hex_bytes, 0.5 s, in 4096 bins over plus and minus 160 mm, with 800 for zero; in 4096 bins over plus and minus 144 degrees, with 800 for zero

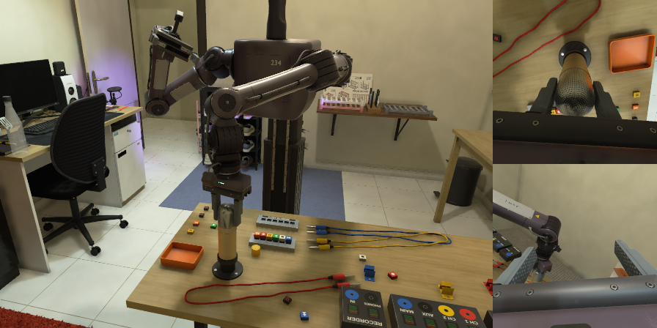R -192 65 980, 30 9 -95, -85 -43 -31, 110. L -42 445 729, 0 100 0, -88 0 47, 48. Base. Camera 607, 1 38 93, 100 -1 0

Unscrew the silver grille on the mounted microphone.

8037FC8028008008000007FE7FE7FF8008008006F7800800800
